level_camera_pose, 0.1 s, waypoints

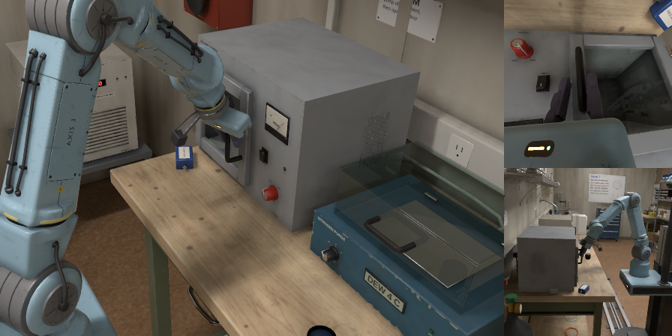R -32 584 1053, 28 90 35, -78 0 63, 26. Camera 1646, 2 53 85, 100 -4 0
R492646513528590535422500563026

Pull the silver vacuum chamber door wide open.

R493646513528590534422500563026
